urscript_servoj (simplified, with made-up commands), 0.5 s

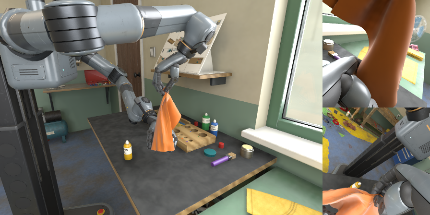R joints 63 65 -48 93 124 -111 -117, 507 -232 296, 5 17 -98, -96 29 0, 0, tips 15 53 117, 25 61 124, 6 65 124, -14 59 121. L joints 52 18 -89 78 -11 -12 137, 473 -253 98, -26 -76 -60, -94 33 -1, 57, tips 17 -10 124, 27 -83 124, 6 -83 125, -16 -84 121. Torso joints 729. Camera 375 -814 417, 18 94 -29, 98 -19 -1
right: servoj([1.1002, 1.1358, -0.8418, 1.6196, 2.1724, -1.9368, -2.0365])
right: rq_move(255)
right: set_thumb([0.015, 0.053, 0.117])
right: set_index([0.025, 0.061, 0.124])
right: set_middle([0.006, 0.065, 0.124])
right: set_ring([-0.014, 0.059, 0.121])
left: servoj([0.9038, 0.3140, -1.5517, 1.3618, -0.1860, -0.2065, 2.3991])
left: rq_move(103)
left: set_thumb([0.017, -0.010, 0.124])
left: set_index([0.027, -0.083, 0.124])
left: set_middle([0.006, -0.083, 0.125])
left: set_ring([-0.016, -0.084, 0.121])
set_torso([0.729])

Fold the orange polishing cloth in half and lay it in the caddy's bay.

right: set_thumb([0.022, 0.073, 0.104])
right: set_index([0.023, 0.040, 0.115])
right: set_middle([0.006, 0.055, 0.120])
left: servoj([0.9036, 0.3147, -1.5512, 1.3628, -0.1857, -0.2064, 2.3987])
left: set_middle([0.006, -0.084, 0.124])
